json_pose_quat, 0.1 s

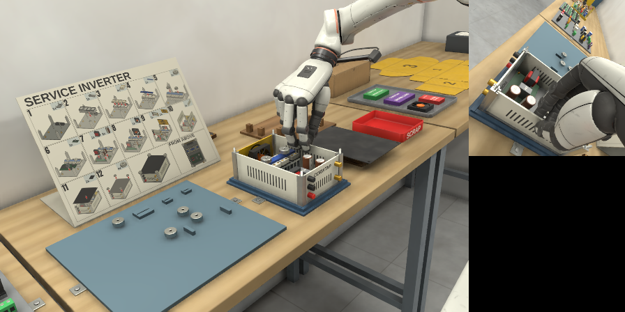R 586 -99 76, 2 10 -99, 10 99 10, 0, tips 21 57 176, 34 76 178, 9 76 178, -15 61 79, -31 60 72. Base. Camera 58 753 512, 60 -68 -42, -77 -64 -7
{"arm": {"position": [0.586, -0.099, 0.076], "rotation": [0.010, 0.053, 0.997, 0.050], "gripper": 0.000, "thumb": [0.021, 0.057, 0.176], "index": [0.034, 0.076, 0.178], "middle": [0.009, 0.076, 0.178], "ring": [-0.015, 0.061, 0.079], "little": [-0.031, 0.060, 0.072]}, "base": [0.000, 0.000, 0.000]}

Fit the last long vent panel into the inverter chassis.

{"arm": {"rotation": [0.011, 0.053, 0.997, 0.049], "thumb": [0.021, 0.056, 0.176], "index": [0.034, 0.077, 0.178], "middle": [0.009, 0.077, 0.178], "ring": [-0.015, 0.062, 0.079]}}
